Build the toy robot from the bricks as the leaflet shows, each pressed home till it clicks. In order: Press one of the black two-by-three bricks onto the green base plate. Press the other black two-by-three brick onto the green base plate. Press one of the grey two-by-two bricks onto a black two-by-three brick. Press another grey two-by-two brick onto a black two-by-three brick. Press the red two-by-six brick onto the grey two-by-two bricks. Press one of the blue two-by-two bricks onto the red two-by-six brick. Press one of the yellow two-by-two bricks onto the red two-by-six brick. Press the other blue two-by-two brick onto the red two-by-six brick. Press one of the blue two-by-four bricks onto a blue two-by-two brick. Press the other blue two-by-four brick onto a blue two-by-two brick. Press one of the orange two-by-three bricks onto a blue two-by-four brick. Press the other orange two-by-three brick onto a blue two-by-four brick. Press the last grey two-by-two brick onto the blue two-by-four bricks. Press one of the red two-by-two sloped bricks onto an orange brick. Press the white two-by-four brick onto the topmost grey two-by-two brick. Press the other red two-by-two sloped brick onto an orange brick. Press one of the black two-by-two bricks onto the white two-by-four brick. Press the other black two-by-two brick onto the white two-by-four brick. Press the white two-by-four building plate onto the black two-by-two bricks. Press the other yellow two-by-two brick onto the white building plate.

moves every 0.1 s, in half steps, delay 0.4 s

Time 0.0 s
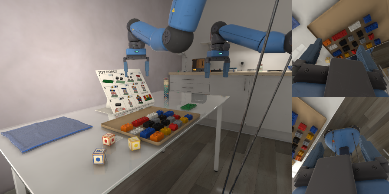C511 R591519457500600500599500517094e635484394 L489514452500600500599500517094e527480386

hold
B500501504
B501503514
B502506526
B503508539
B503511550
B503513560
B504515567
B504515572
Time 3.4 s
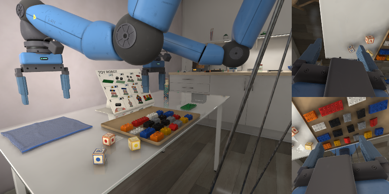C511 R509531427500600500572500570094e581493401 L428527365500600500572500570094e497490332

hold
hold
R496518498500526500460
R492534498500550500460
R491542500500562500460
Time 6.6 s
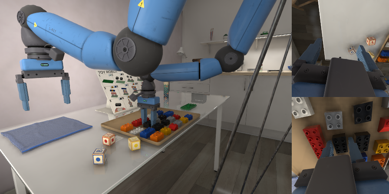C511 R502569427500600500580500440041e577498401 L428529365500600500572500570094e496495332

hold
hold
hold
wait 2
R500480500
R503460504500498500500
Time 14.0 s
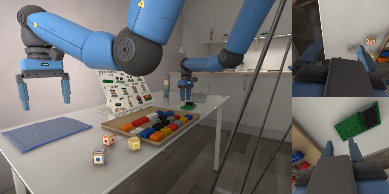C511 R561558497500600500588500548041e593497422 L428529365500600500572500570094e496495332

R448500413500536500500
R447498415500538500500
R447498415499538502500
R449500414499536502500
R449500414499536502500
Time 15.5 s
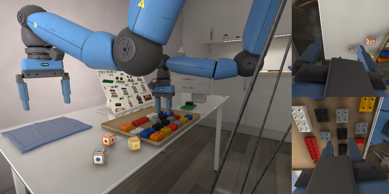C511 R519558428501600501586500449041e592502397 L428529365500600500572500570094e496495332

hold
hold
hold
hold
R500516500
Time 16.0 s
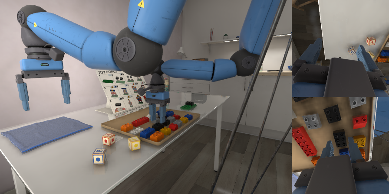C511 R512562418500600500576500435041e589501396 L428529365500600500572500570094e496495332

R500532500
R501532498
R501526498
R500514500
hold
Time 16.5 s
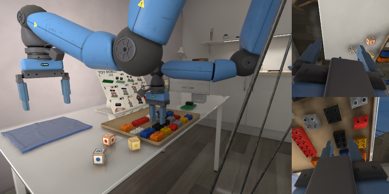C511 R512565418500600499576500435041e589501396 L428529365500600500572500570094e496495332

hold
hold
R502500501500500500460
hold
R500500500
hold
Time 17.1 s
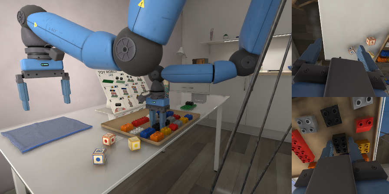C511 R512569418500600500576500435041e588501396 L428529365500600500572500570094e496495332

hold
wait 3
R500478500
R503458504500496500500
R518452527500482500500
R533456555500468500500
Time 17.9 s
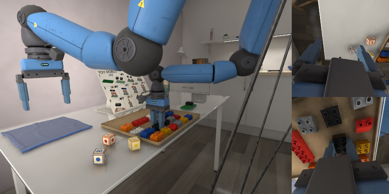C511 R512569418500600500576500435030e588501396 L428529365500600500572500570094e496495332

R544472576501460498500
R554492588501456498500
R556500593500454500500
R555500595500454500500
R556498593503454499500
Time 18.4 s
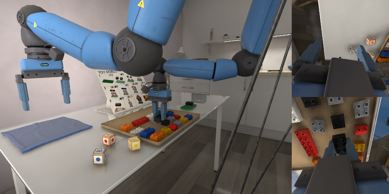C511 R517559426499600499586500449030e592502398 L428529365500600500572500570094e496495332

R556498593503452499500
R553498594503454499500
R555500595501454498500
R555500595501454498500
R555498595501454498500
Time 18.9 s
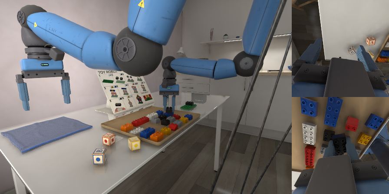C511 R532558451500600499599500490030e595502402 L428529365500600500572500570094e496495332

R555498595502454501500
R554498592502454501500
R554498592501454498500
R554500592501454498500
R552502591500454500500
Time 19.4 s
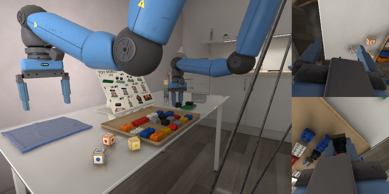C511 R546558475500600499596500529030e593500411 L428529365500600500572500570094e496495332

R548504582502458501500
R536512561503470499500
R524518537501482498500
R510512516
R502502505502498501500
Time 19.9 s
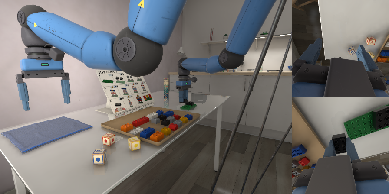C511 R561559500500600499574501567030e592495427 L428529365500600500572500570094e496495332

hold
hold
hold
R498514499
R498526499
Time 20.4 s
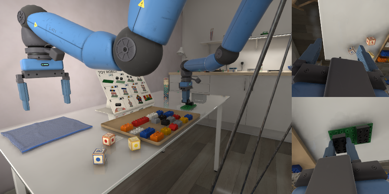C511 R566561510500600500562500578030e592491435 L428529365500600500572500570094e496495332

R498526499
R500520500500502500500
R500516500
R500514500
R500514500
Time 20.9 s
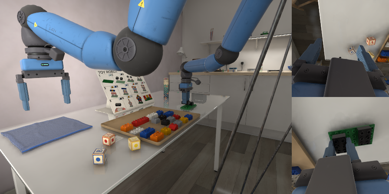C511 R566564509500600500562500578030e592490435 L428529365500600500572500570094e496495332

R501518498
R501524498
R501526498
R501514498
R501504498
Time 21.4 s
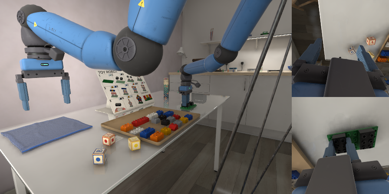C511 R566568509500600500563500578030e592489437 L428529365500600500572500570094e496495332

R501502498
hold
hold
R501498498500500500500
hold
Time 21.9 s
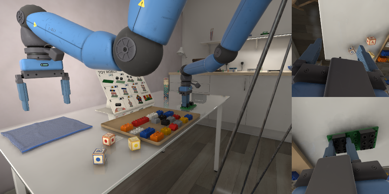C511 R566569509500600500563500578030e592490436 L428530365500600500572500570094e496495332

hold
hold
R500498500500500500511
hold
hold
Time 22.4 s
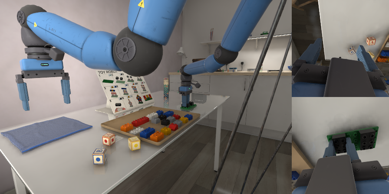C511 R566569509500600500563500578030e592490436 L428529365500600500572500570094e496495332

hold
hold
hold
hold
R500486500
R499470497
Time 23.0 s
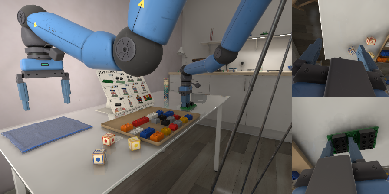C511 R566569509500600500563500578041e592490436 L428529365500600500572500570094e496495332

R490458479500516500500
R477454452500536500500
R464468430500548500500
R456486415498556499500
R453496407498560499500
R451500406500560500500
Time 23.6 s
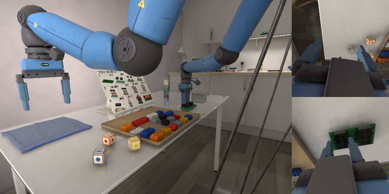C511 R565563508500600500567500574041e592492433 L428529365500600500572500570094e496495332

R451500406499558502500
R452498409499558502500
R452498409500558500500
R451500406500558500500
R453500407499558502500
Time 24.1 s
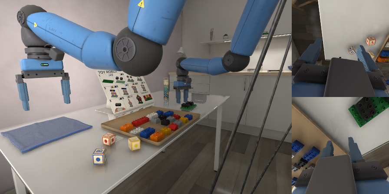C511 R553558485501600500595499531041e593499416 L428529365500600500572500570094e496495332

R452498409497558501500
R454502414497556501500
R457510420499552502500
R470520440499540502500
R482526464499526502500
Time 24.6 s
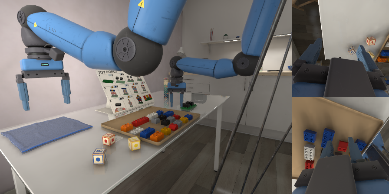C511 R539558457500600501596500471041e596502401 L428529365500600500572500570094e496495332

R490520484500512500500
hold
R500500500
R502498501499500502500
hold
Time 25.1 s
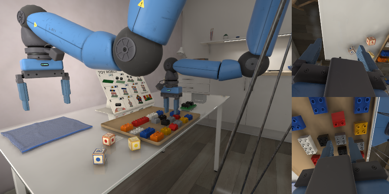C511 R530562441500600500579500438041e597503398 L428529365500600500572500570094e496495332

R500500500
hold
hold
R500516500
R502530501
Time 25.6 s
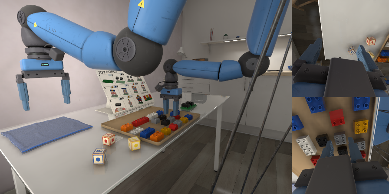C511 R530562441500600500579500438041e597503398 L428529365500600500572500570094e496495332

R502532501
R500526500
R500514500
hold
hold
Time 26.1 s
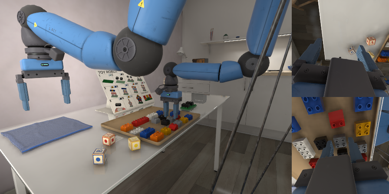C511 R530567441500600500579500438041e597503398 L428529365500600500572500570094e496495332

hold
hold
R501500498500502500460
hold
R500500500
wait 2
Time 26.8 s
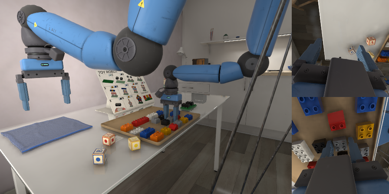C511 R530569441500600500578500438041e597503398 L428529365500600500572500570094e496495332

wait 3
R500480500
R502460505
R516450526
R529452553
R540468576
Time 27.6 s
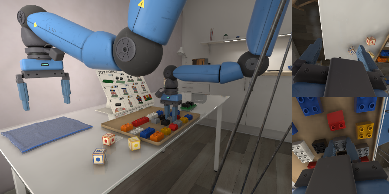C511 R530569441500600500578500438030e597503398 L428529365500600500572500570094e496495332

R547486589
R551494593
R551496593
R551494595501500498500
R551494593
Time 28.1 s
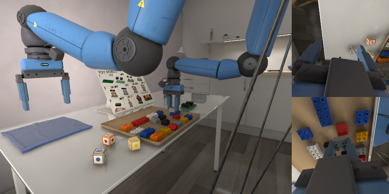C511 R537558454499600500578500438030e597502402 L428529365500600500572500570094e496495332

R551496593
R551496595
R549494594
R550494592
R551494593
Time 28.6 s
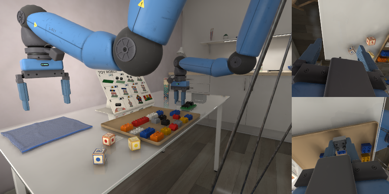C511 R551557480500600499578500438030e594499414 L428529365500600500572500570094e496495332

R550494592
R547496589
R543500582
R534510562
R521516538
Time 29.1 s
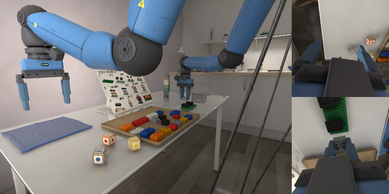C511 R565556506500600499578500438030e593492434 L428529365500600500572500570094e496495332

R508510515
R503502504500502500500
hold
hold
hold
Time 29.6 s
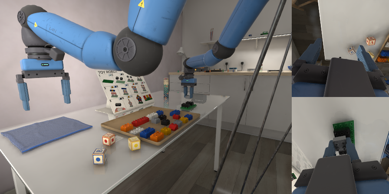C511 R574558522500600499578500438030e594483447 L428529365500600500572500570094e496495332

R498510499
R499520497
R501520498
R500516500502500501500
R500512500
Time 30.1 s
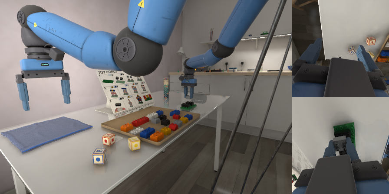C511 R575558523500600499578500437030e594482447 L428529365500600500572500570094e496495332

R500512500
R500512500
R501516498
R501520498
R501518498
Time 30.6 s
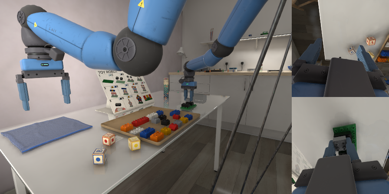C511 R574563523500600500578500437030e593481449 L428529365500600500572500570094e496495332

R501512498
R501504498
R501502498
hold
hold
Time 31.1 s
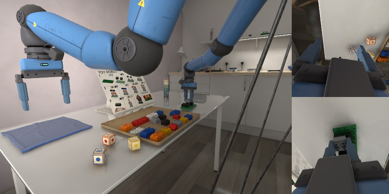C511 R574564523500600500578500437030e593481449 L428529364500600500572500570094e496495332

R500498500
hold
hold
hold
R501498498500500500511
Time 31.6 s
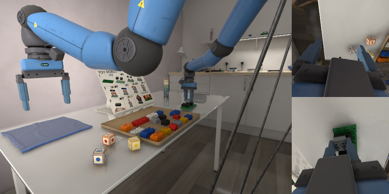C511 R574564523500600500578500437030e593481449 L428529365500600500572500570094e496495332

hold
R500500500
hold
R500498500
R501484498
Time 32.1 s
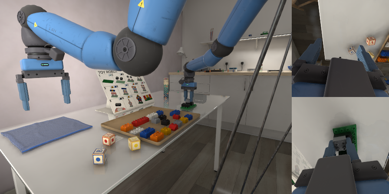C511 R574564523500600500578500437034e593481449 L428529365500600500572500570094e496495332

R500468496
R490462470
R475466438
R466478416500498500500
R463490405
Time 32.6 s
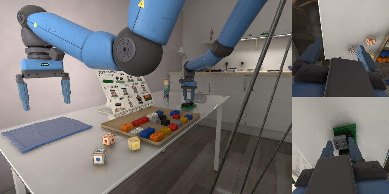C511 R574560523500600500578500437041e594483447 L428529365500600500572500570094e496495332

R461498400498498499500
R459500399498496499500
R459500399
R461502400
R461504400498498499500
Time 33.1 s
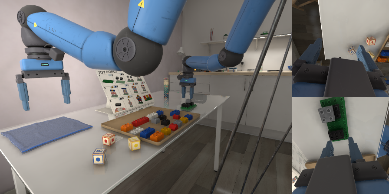C511 R567555503500600501578501438041e594493430 L428529365500600500572500570094e496495332

R460504401500496500500
R460504401499496502500
R461504400
R463506401497498501500
R462506402498496499500
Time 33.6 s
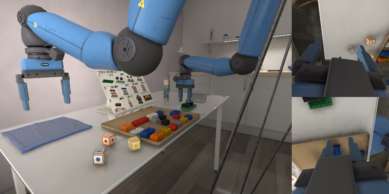C511 R556555476501600500580500440041e597501410 L428529365500600500572500570094e496495332

R460504401
R460504401499498502500
R462510407499498502500
R465516413
R474522435
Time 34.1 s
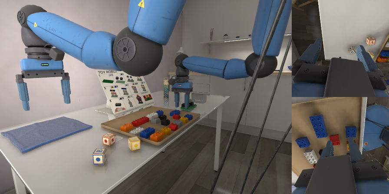C511 R545556449501600500581500442041e603503396 L428529365500600500572500570094e496495332

R484528461
R493522483
hold
hold
hold
